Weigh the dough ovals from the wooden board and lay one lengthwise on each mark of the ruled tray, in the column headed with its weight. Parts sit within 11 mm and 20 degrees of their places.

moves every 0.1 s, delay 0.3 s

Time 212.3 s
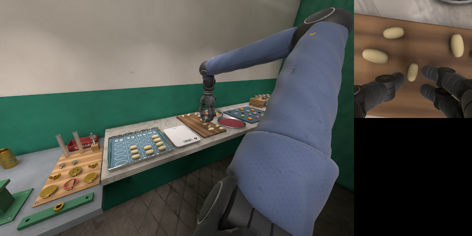C523 R552586450500600500551500414022t500477677i515521678m485522679e605476354 E444522

R500504498
hold
hold
hold
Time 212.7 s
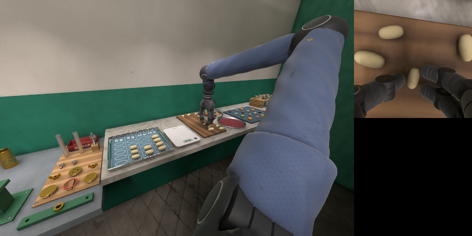C523 R551592450499600500552500414022t500477677i515521678m485522679e607479355 E444522

Rt500506500i500495500m500494500
hold
Rt500506500i500495500m500494500
Rt500506500i500494500m500493500
Rt500501500i500494500m500493500
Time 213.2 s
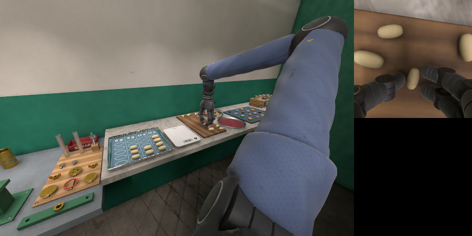C523 R551592450500600500552500414018t500479677i515520678m485519679e607479355 E444522

Rt500503499i500498499m500497499
Rt500505497i500498498
Rm500499498
R499493498t500505498
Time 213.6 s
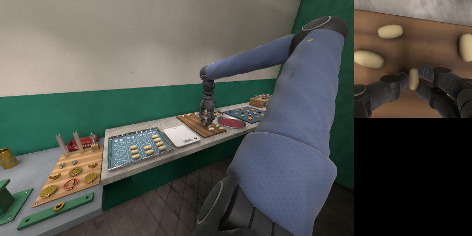C523 R552592450500600500552500414010t500482678i515515679m485514679e607479355 E444522

R498482497t500503499m500497499
R488475490500501500500
R471476478
R459482470500501499500
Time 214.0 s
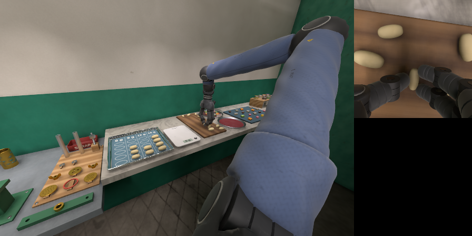C523 R551591449500600500552500414009t500484676i515516678m485515678e606477354 E444522

R455487467
R454492466500501500500
R454495465
R454499465499501501500
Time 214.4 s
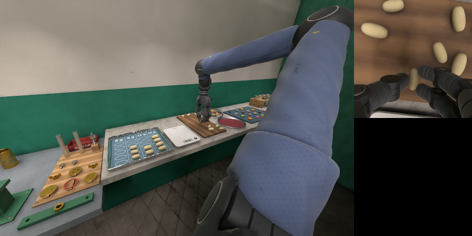C523 R536582439501600501550500414009t500484677i515516678m485515679e603473352 E444522

R453502466499501501500
R457508469499501501500
R464516473499501501500
R476519481
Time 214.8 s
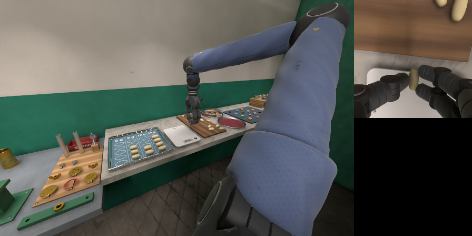C523 R518581426501600501549500413009t500484677i515516678m485515679e600473356 E444522

R489519491e498511512
R498513497
hold
R500499499
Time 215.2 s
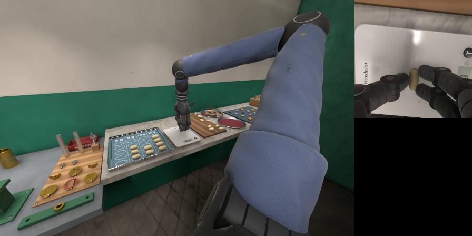C523 R505588417501600501548500412009t500484677i515516678m485515679e597476361 E444522

hold
hold
Rt500502499i500499499m500499499
Rt500501500i500499500m500499500
